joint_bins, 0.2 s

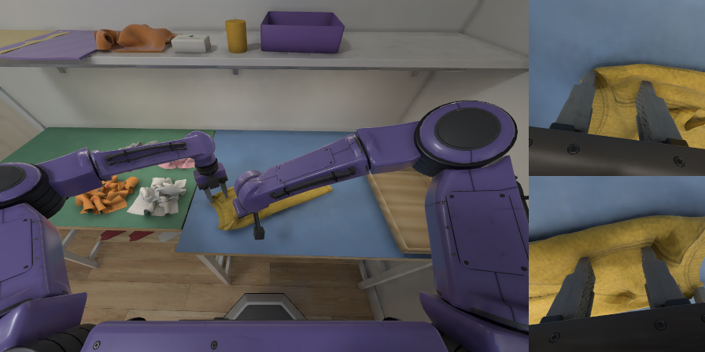R joints 120 10 61 113 -72 -63 94, 415 49 31, 28 13 -95, -42 91 0, 50. L joints 103 43 68 98 -42 -94 -77, 479 166 20, -19 -9 -98, 43 -91 0, 44. Torso joints 604. Base. Head 0 50. Camera 127 0 556, 64 0 -77, 0 -100 0

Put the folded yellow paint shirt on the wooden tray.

128 120 129 124 129 128 132 136 128 128 128 128 128 128 128 118 128 128 128 128 128 128
